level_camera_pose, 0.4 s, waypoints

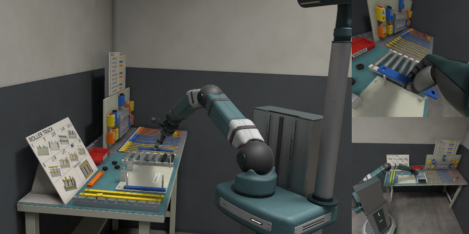R -81 515 1806, -42 91 1, 11 4 99, 8, tips 15 32 124, 15 64 126, 7 45 63. Base. Camera 628, 1 19 98, 100 -4 0
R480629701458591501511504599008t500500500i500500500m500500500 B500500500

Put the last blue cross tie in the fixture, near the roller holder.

R480631701458591500511505599000t501510497i501489497m500500501
